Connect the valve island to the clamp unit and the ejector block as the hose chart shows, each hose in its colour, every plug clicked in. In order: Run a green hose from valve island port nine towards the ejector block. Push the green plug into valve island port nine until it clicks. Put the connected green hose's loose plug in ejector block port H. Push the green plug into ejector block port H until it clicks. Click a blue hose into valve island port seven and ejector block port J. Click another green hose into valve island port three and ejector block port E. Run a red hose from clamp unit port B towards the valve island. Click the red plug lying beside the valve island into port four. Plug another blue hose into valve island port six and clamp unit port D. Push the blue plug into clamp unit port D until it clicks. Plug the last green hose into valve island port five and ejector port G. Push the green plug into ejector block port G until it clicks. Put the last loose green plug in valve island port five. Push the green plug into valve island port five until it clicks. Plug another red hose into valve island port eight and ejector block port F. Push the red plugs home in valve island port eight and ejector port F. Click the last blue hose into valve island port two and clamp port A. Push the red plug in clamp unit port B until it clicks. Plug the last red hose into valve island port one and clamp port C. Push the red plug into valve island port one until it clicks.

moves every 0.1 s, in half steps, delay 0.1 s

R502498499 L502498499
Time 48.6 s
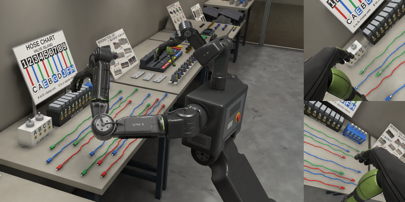C525 R526655700501600499417501555096t515488623i521606624m504606625r487607622l472604602e593656720 L438663609500600499583499445096t515512623i521394624m504394625r487393622l472396602e466667542

Lm500502500
Li498500500m500519499r500511501l500502501
Li496500500m500544485r500542494l502524507
Li495500500m501556462r502564467l506554496
Lm502542456r503552448l507562468
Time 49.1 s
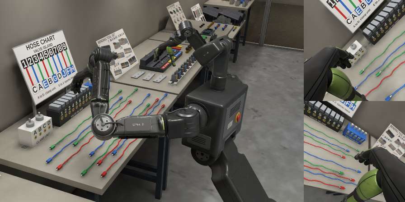C525 R526655701501600499417501555096t515488623i521606624m504606625r487607622l472604602e593656720 L438663610500600499583499445080t515512623i517394624m504438610r488436614l474422609e466667543

Li498500500m502519468r502525456l504539454
Lm501504487l502512462
Lm501501494r500500495l500500484
Lm500500495r500499495l501500495
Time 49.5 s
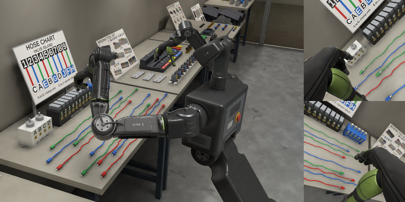C525 R526655701501600499417501555096t515488623i521606624m504606625r487607622l472604602e593656720 L438663610500600499583499445071t515512623i516395624m506456578r490461571l479461562e466667543

Rm500498500
Ri498500500m500481499r500489501l500498501
Ri496500500m500456485r500458494l502476507 Ll500499499
Ri495500500m502444462r502436467l506446496
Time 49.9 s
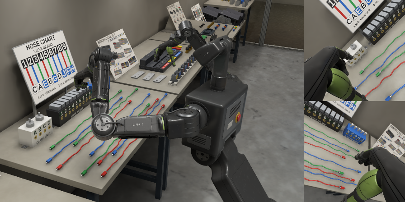C525 R526655701501600499417501555092t515488623i519606624m504585623r487591622l472598605e593656720 L438663610500600499583499445071t515512623i516395624m506456574r490460567l479461560e466667543

Rm502458456r503448447l507438468
Ri498500500m502481468r502475456l504461454
Rl502488462
Rm500499494l500500484
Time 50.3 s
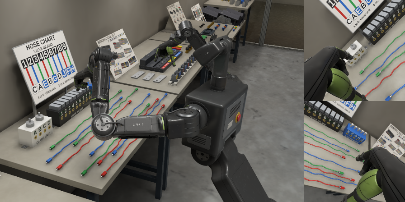C525 R526655701501600499417501555071t515488623i516605624m506543579r490539571l478538565e593656720 L438663610500600499583499445071t515512623i516395624m506456574r490460566l479461560e466667543

Rm500500495r500501495l501500495
E497502
E492507
Rl500501499 E490509
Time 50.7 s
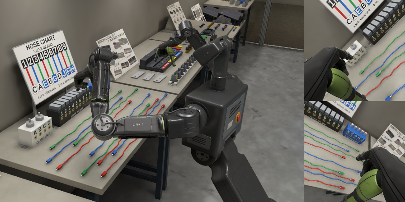C525 R526655701501600499417501555072t515488623i516605624m506543574r490540567l479538560e593656720 L438663610500600499583499445071t515512623i516395624m506456574r490460566l479461560e466667543

hold
hold
hold
hold
hold
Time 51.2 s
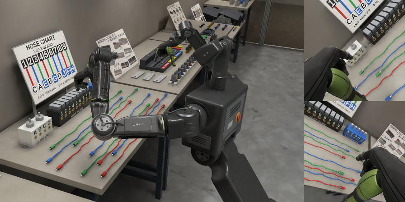C525 R526655701501600499417501555072t515488623i516605624m506543574r490540566l479539560e593656720 L438663610500600499583499445071t515512623i516395624m506456574r490460566l479461560e466667543

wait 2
B502498501
B508492507
B517483515
B527474524
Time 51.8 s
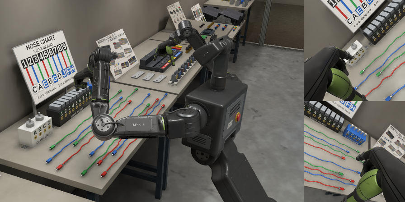C525 R523654702500600500415500553072t515488623i516605624m506543574r490540566l479539560e589656725 L437663609500600500584500446071t515512623i516395624m506456574r490460566l479461560e466667545

B536467530
B542461534
B544458537
B544459537
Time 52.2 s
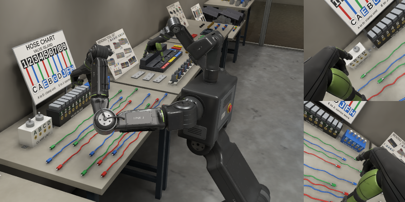C525 R506655721501600499411501545072t515488623i516605624m506543574r490540566l479539560e571656747 L430663620500600499589499455071t515512623i516395624m506456574r490460566l479461560e465667556

B541462535
B536467530
B527475523
B517484515
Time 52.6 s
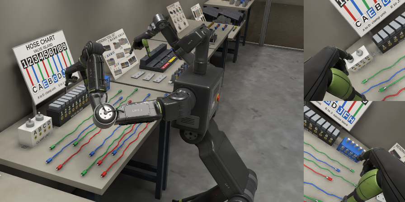C525 R489655734501600499407501537072t515488623i516605624m506543574r490540566l479539560e551656766 L423663627501600499593499463071t515512623i516395624m506456574r490460566l479461560e464667566

B507493507
hold
hold
hold
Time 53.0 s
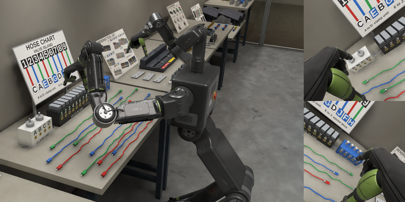C525 R488654733500600500406500535072t515488623i516605624m506543574r490540566l479539560e548656768 L423663625500600500593500464071t515512623i516395624m506456574r490460566l479461560e464667566

hold
hold
hold
hold
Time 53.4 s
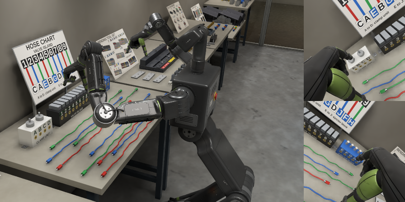C525 R487655734501600499406501535072t515488623i516605624m506543574r490540566l479539560e549656768 L422663626501600499593499464071t515512623i516395624m506456574r490460566l479461560e464667567

hold
hold
R498508505502500499500t500505501i500495501 L499506498498500501500t500495501i500505501
R494518513506500498500t500512501i500489501e513500506 L495514498494500502500t500488501i500511501e502498489
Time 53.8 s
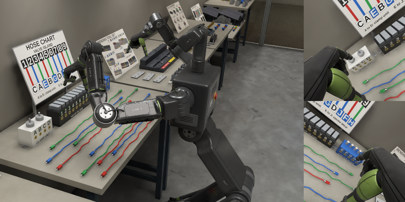C525 R487655734501600500406501535070t515489623i516604624m506543574r490540566l479539560e549657768 L422663626500600499593499464070t515511623i516396624m506456574r490460566l479461560e464667567

R493524515507500497500t500512501i500487501e524496508 L494520496493500505500t500488501i500513501e509496484
R493526515508500499500t500513500i500487500e524492508 L495520493493500505500t500487500i500513500e506498483
R491534521510502498500t500512500i500487500e527494509 L493526492493500505500t500488500i500513500e506498483
R487542527514502497500t500513500i500487500e529494508 L488534490490498506500t500487500i500513500e510496481
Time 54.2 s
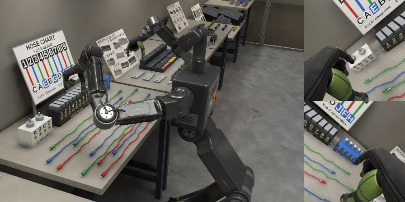C525 R485662739503600506407501536045t515505624i516587625m506543574r490540566l479539560e554655770 L420669625497600493593500464045t515495624i516413625m506456574r490460566l479461560e465667563

R482550532516502496500t500513500i500487500e519504505 L485542489488498507500t500487500i500513500e509504484
R481554535516500496500t500512500i500488500 L483548489486500508500t500488500i500512500e506512487
R481556535518500495500t500510500i500488500 L483552489484500508500t500490500i500512500
R481556535518502495500t500509500i500496500 L482552487484498508500t500491500i500504500
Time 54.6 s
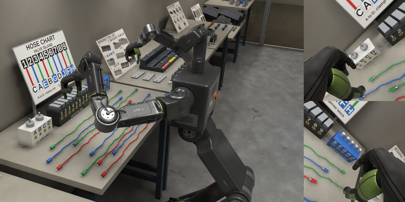C525 R481674747507598518407500536023t515520624i516572625m506543574r490540566l479539560e557658771 L416679622492598483594501465023t515480624i516429625m506457574r490460566l479461560e466669560

R481554535518502497500t500503500i499496500 L482550487484498508500t500497500i499504500
R483558534518502497500t500503500 L482554487484500508500t500497500
R481558535518502497500t500502499i500497499e501518502 L482552487485500510500t500498499i500503499
R481556535518502495500t501516496i502485496m500500498r500500498l500500498e498512501 L482554487485498510500t501484496i502515496m500500498r500500498l500500498
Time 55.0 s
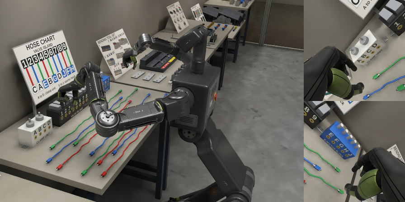C525 R477686755510595531407497538016t515524624i515568625m506543574r490540566l479539560e557663771 L412691619486595471594503465016t515476624i515432625m506457574r490460566l479461560e467673558

R481556535516500496500t500505499i500495499m500501500r500500499l501500500 L482552487484498508500t500495499i501505499m500499500r500500499l501500500
R481558535516500496500t501513497i502487497m500500498r500501498l500500498 L482554487482500509500t501487497i502513497m500500498r500500498l500500498
R481556535518502495500t499493502i498508502m500500502r500500501l500500501 L482552487484500508500t499507502i498492502m500500501r500500501l500500501
R481558535518502495500i499508502l500500501 L482554487484498508500m500500501l500500501
